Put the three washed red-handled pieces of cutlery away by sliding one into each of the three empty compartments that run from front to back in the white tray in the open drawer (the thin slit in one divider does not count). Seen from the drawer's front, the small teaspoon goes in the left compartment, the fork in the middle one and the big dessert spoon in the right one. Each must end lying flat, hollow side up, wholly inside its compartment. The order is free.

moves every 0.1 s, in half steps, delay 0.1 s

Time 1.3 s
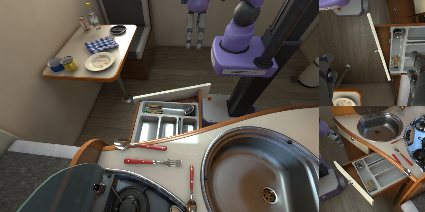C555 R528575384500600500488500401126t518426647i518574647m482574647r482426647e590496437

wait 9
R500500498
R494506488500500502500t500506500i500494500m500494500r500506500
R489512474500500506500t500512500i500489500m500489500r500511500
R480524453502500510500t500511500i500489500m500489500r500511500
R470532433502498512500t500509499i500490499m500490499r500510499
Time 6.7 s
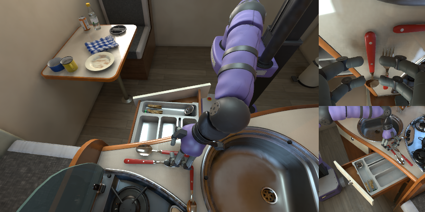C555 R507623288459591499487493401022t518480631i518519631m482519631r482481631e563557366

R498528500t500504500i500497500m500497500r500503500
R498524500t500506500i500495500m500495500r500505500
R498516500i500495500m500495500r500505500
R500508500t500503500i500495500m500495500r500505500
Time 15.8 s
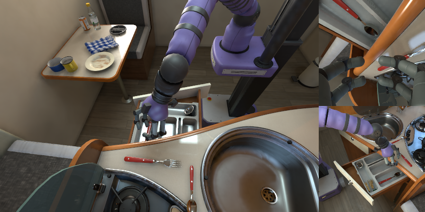C555 R480617302454583469554498416020t518482631i518518631m482518631r482482630e548536388

R508496448492534514500
R508504446494534514500
R506510448493534516500
R508514448495532516500
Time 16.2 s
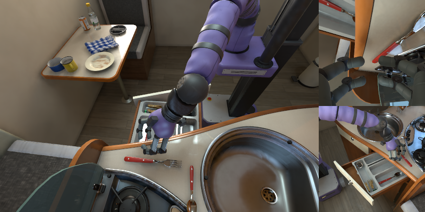C555 R481617291439577478531497405020t518482631i518518631m482518631r482482630e558547373

R508514452496528514500
R505514464498522510500
R505508478498514506500
R502504490500508504500
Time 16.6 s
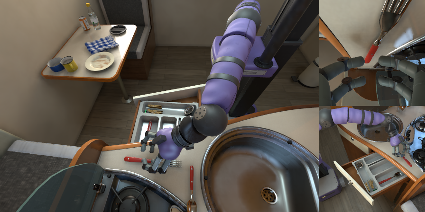C555 R483620282430571489513497401020t518482631i518518631m482518631r482482630e562566363

hold
hold
hold
hold
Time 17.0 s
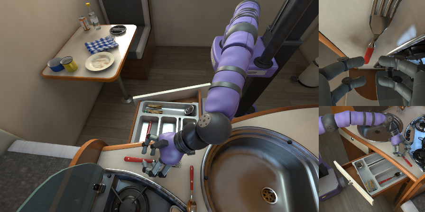C555 R483620281429570491510497401020t518482631i518518631m482518631r482482630e562569363

hold
R498504500
R496512500
R494524500498498500500
R492526498t500502500i500497500m500497500r500503500
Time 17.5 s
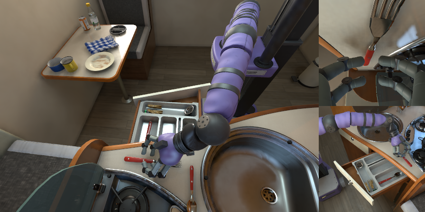C555 R482623281429570490511497401020t518482631i518518631m482518631r482482630e562570363

R494522498t500505500i500495500m500495500r500505500
R496518498i500495500m500495500
R498508500t500504500i500495500m500495500r500505500
R500508500500500500500t500498500i500500499m500495500r500505500
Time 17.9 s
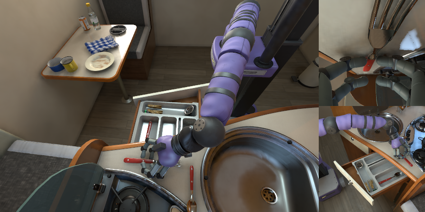C555 R481626281429569489511496401013t518486631i518515631m482513631r482487630e561573362

Rm500495500r500505500
Rm500495500r500505500
R500506502m500495500r500505500
Rt500500501m500499499r500501500
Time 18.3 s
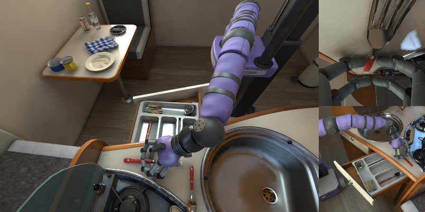C555 R481626281429569489511496401014t518485629i518515630m482507631r482493631e561573362

Rt500506498i500491496m500492494r500508495
Rt500511495i500482490m500484488r500516488
Rt500515491i500477485m500479483r500520483
Ri500479487m500480485r500519485
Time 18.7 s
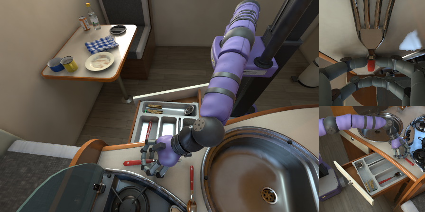C555 R481626281429569489511496401011t518486629i518513629m482505628r482495629e561573362

Rt501516491i500478487m500479485r500521485
R500498500500500502500
R500492502
R504480504500500504500
